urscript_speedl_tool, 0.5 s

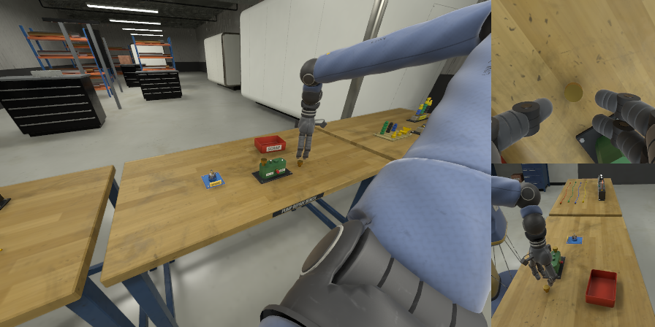R 272 391 748, 0 100 1, -21 1 -98, 46, tips 0 -35 176, 15 34 178, -15 33 178. Camera 475, 0 52 85, 100 0 0

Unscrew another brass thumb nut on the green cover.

speedl(in_tool([-0.067, 0.058, -0.095, 0.00, 0.00, 1.64]), a=5)
rq_move(178)
set_thumb([0.000, 0.000, 0.000])
set_index([0.000, 0.000, 0.000])
set_middle([0.000, 0.000, 0.000])
